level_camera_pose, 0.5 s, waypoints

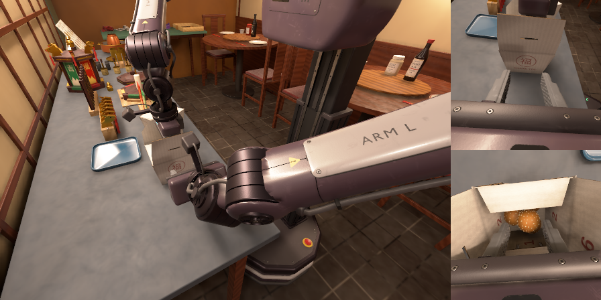R -160 387 491, -2 100 3, -48 -4 88, 50. L -89 341 353, -42 47 78, 88 0 48, 46. Base. Camera 1237, 1 61 79, 100 -2 0
R460597373498600503452496588050 L478585338458547578588500548046 B500500500

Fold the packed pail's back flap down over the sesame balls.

R456570375502600504452498588032 L474585345458547578588500548046
